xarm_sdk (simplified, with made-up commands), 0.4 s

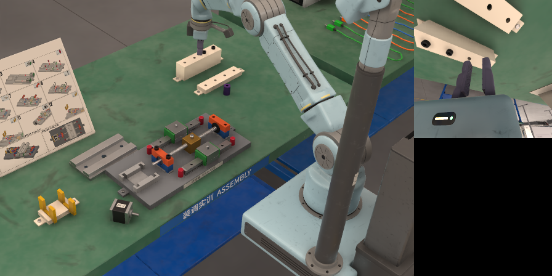R 710 -144 108, 0 0 -100, -64 77 0, 21. Base. Camera -554 1141 1217, 53 -56 -63, -70 -71 4
arm.set_servo_cartesian([709.6, -143.8, 108.1, -179.9, 0.1, -140.4])
arm.set_gripper_position(243)
base.move(0.0, 0.0, 0.0)

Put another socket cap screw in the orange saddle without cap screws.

arm.set_servo_cartesian([743.9, -192.8, 99.3, -179.5, 0.3, -121.7])
base.move(0.0, -0.2, 0.0)
